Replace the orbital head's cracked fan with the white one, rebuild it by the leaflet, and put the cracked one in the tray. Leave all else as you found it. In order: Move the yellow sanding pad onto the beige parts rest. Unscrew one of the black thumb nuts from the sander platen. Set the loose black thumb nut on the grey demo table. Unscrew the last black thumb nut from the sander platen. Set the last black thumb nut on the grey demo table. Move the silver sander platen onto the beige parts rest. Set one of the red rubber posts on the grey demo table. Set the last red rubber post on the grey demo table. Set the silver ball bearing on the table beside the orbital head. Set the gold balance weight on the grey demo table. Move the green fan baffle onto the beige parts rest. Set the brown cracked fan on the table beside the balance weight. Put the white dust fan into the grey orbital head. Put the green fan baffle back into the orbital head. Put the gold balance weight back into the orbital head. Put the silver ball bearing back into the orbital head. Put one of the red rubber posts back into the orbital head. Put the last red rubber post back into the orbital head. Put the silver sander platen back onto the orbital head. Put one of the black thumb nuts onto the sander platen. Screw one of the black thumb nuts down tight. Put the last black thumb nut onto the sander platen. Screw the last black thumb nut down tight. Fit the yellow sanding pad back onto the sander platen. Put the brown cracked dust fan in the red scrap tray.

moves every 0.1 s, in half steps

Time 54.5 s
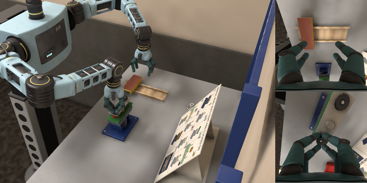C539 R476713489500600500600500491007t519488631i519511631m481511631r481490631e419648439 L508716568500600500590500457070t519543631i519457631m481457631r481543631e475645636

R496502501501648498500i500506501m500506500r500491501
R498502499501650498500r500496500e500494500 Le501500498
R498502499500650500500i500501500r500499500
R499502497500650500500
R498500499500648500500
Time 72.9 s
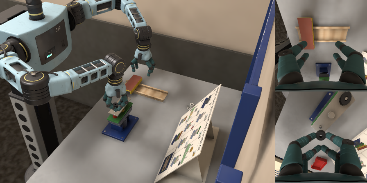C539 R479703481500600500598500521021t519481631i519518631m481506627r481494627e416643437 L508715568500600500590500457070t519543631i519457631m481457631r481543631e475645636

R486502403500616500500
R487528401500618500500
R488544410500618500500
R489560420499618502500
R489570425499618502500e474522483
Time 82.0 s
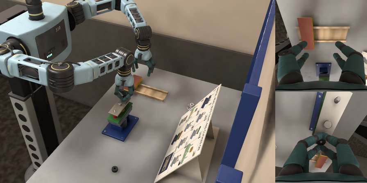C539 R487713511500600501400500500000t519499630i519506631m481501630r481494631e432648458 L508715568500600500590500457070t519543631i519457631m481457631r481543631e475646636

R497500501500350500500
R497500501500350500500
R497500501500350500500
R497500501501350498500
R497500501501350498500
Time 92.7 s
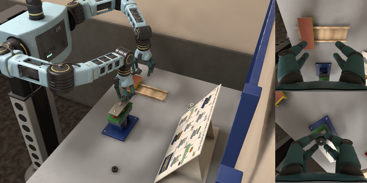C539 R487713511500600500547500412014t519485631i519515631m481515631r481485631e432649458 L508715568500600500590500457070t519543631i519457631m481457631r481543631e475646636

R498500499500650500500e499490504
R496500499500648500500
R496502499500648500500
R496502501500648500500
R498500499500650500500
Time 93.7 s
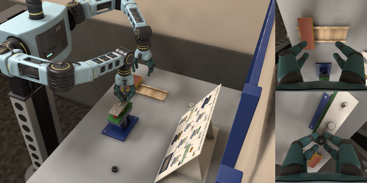C539 R487713511500600500400500502013t519485631i519515631m481515631r481485631e432647458 L508715568500600500590500457070t519543631i519457631m481457631r481543631e475645636

R496500499500648500500
R498500499500650500500
R498500499500650500500e499490502
R496502499500650500500
R496502499500648500500
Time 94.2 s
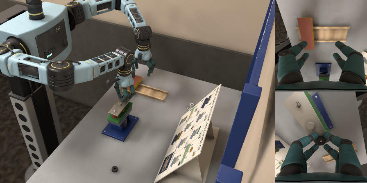C539 R487713511500600500451500587013t519485631i519515631m481515631r481485631e432646458 L508716568500600500590500457070t519543631i519457631m481457631r481543631e475646636

R496500499500648500500
R496500499500648500500
R496502499500624500500
R498502499500580500500
hold
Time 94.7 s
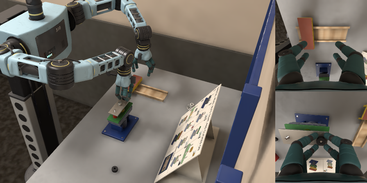C539 R487713511500600500540500592013t519485631i519515631m481515631r481485631e433645458 L508715568500600500590500457070t519543631i519457631m481457631r481543631e475646636

hold
R496500499
hold
hold
R496500499501494498500t500505500i500495500m500495500r500505500
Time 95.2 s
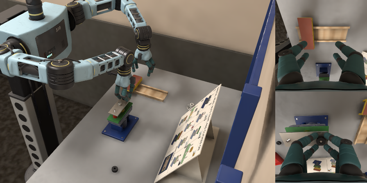C539 R487713511500600500545500589013t519486631i519515631m481515631r481485631e433645458 L508715568500600500590500457070t519543631i519457631m481457631r481543631e475646636

R496502499501488498500
R498502499500478500500t500505500i500495500r500505500
R498502499500466500500t500505500i500495500m500495500r500505500
R498500499500432500500t500505500i500495500m500495500r500505500
R496500499500398500500t500505500i500495500m500495500r500505500
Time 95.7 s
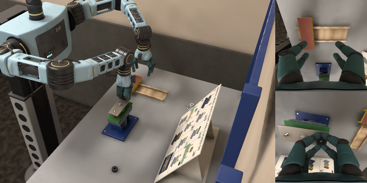C539 R487713511500600500520500598000t519493631i519508631m481507631r481492631e432645458 L508715568500600500590500457070t519543631i519457631m481457631r481543631e475646636

R496500499500372500500t500503499i500497499m500497499r500503499
R496502499500362500500t500506497i500490496m500491496r500509496
R498502499500356500500t500509495i500484492m500486493r500515492
R498502499500356500500t500510495i500483491m500485492r500517491
R496500499501354498500t500510495i500483491m500485492
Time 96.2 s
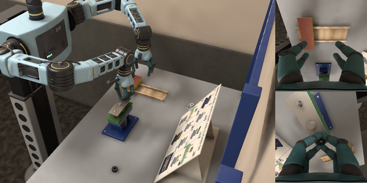C539 R487713511500600500431500572000t519495631i519507631m481505630r481494631e432647458 L508715568500600500590500457070t519543631i519457631m481457631r481543631e475646636

R496500499501356498500
R496500499501356498500
R498500499498356499500
R498500499498354499500
R498500499498354499500
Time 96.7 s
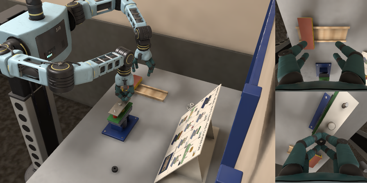C539 R487713511500600500402500479000t519496630i519507631m481505630r481494631e432648458 L508715568500600500590500457070t519543631i519457631m481457631r481543631e475646636

R498500499501354498500
R498500499501356498500
R498500499501356498500
R498500499500356500500
R498500499500354500500
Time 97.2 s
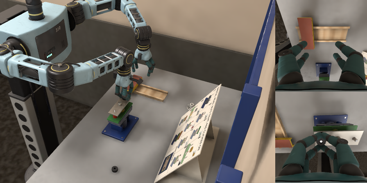C539 R487713511500600500465500406000t519496630i519507631m481505630r481494631e432648457 L508715568500600500590500457070t519543631i519457631m481457631r481543631e475646636

R498500499500354500500
R496500499500354500500
R496500499500356500500
R498500499500356500500e500496500
R498500499501356498500
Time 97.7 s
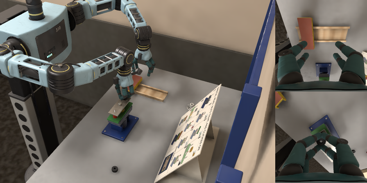C539 R487713511500600500561500421000t519496630i519507631m481505630r481494631e432649457 L508715568500600500590500457070t519543631i519457631m481457631r481543631e475646636

R498500499501354498500
R496500499500354500500
R497500501500354500500
R497500501500356500500
R497500501500356500500
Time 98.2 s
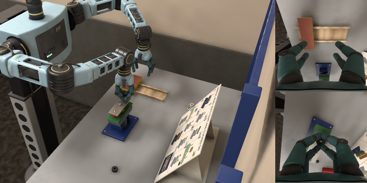C539 R487713511500600500599500510000t519496630i519506631m481505630r481494631e432649457 L508715568500600500590500457070t519543631i519457631m481457631r481543631e475646636

R496500499500362500500
R498500499500400500500
R498500499500444500500
hold
Rt499507497i500488495m500491496r500511495
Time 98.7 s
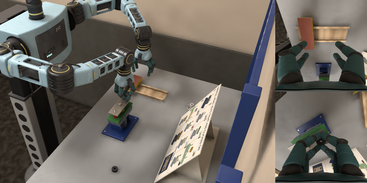C539 R487713511500600500580500560000t519496630i519507631m481505630r481494631e432649457 L508715568500600500590500457070t519543631i519457631m481457631r481543631e475646636

hold
hold
R496500499500546500500t500505497i500490495m500492496r500510495
R496502499500592500500t500499499i500497497m500499498r500503498
R496502499500628500500t500493500i500505499m500507500r500495500
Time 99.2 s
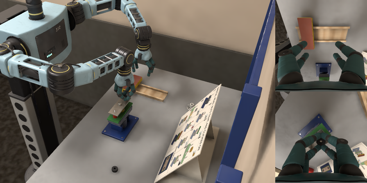C539 R487713511500600500594500535000t519494630i519505630m481507630r481494631e432649457 L508715568500600500590500457070t519543631i519457631m481457631r481543631e475646636

R496502499501642498500t500491500i500508500m500509500r500492500
R496500499501646498500t500491501i500511502m500507501
R496500499501648498500t500495501i500509502r500493501e502492501
R498500499500648500500i500504501
R497502501500650500500t500501500i500501500r500499500
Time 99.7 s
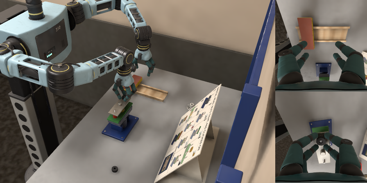C539 R487713511500600500579500438015t519485631i519516632m481514631r481485631e432649457 L508715568500600500590500457070t519543631i519457631m481457631r481543631e475645636

R496502499500650500500t500501500i500499500
R496502499500650500500
R496500499500648500500
R496500499500648500500
R496500499501648498500
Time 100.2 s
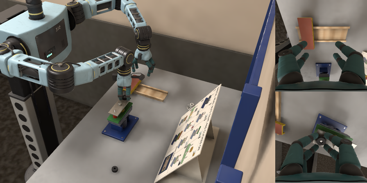C539 R487713511500600500487500401013t519486631i519515631m481514631r481486631e432648458 L508715568500600500590500457070t519543631i519457631m481457631r481543631e475645636

R496502499501648498500
R498502499500648500500e501492504
R498502499500648500500
R498500499500650500500
R496500499500650500500
